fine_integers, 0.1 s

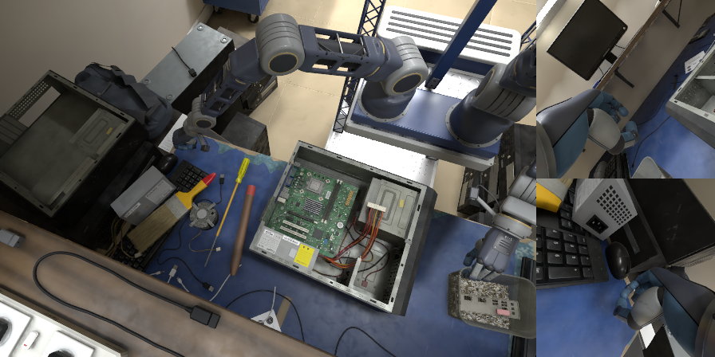R 526 -713 25, 0 0 -100, 41 -91 0, 0, tips 14 31 91, 16 45 92, 5 37 59, -8 34 53. L 667 122 239, 46 -9 -88, -87 18 -47, 6, tips 15 -26 90, 15 -53 91, 5 -37 62, -8 -34 55. Camera 854 -217 959, -31 -19 -93, -36 93 -7
52635,-71299,2495,30718,6525,42,0,1446,3100,9063,1560,4497,9236,546,3659,5893,-840,3415,5271,66727,12203,23927,-17584,21602,-5316,583,1459,-2626,9024,1484,-5280,9128,538,-3657,6221,-810,-3381,5549

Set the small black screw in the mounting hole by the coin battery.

52670,-71320,3059,30681,6727,34,0,1447,3178,8999,1565,4263,9141,543,3656,5879,-842,3412,5339,66720,12218,23933,-17586,21605,-5315,606,1462,-2610,9027,1477,-5233,9114,531,-3659,6158,-810,-3377,5479
